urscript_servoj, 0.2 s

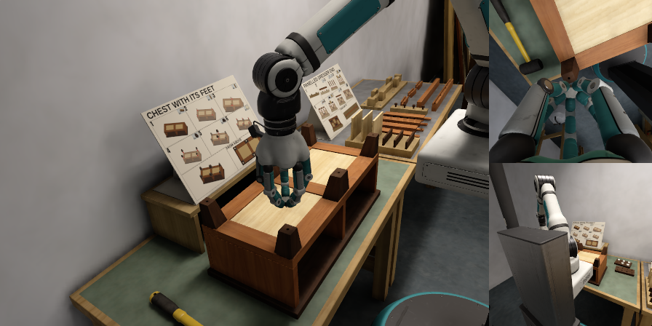R joints -61 27 94 0 60 -136, 330 496 1056, 0 -1 -100, -95 -31 0, 18, tips 0 -16 147, 17 -5 148, 10 14 147, -10 14 147, -16 -5 147. Torso joints 714. Base. Camera -42 982 1457, 62 -64 -46, -75 -65 -11
servoj([-1.0732, 0.4660, 1.6333, -0.0053, 1.0424, -2.3798])
rq_move(226)
set_thumb([0.000, -0.016, 0.147])
set_index([0.017, -0.005, 0.148])
set_middle([0.010, 0.014, 0.147])
set_ring([-0.010, 0.014, 0.147])
set_little([-0.016, -0.005, 0.147])
set_torso([0.714])
set_base([0.000, 0.000, 0.0000])

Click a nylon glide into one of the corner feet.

servoj([-1.0845, 0.4920, 1.6360, 0.0008, 1.0101, -2.3707])
rq_move(249)
set_thumb([0.000, -0.011, 0.145])
set_index([0.011, -0.003, 0.145])
set_middle([0.006, 0.009, 0.144])
set_ring([-0.006, 0.008, 0.144])
set_little([-0.010, -0.002, 0.144])
set_base([0.000, 0.000, -0.0002])
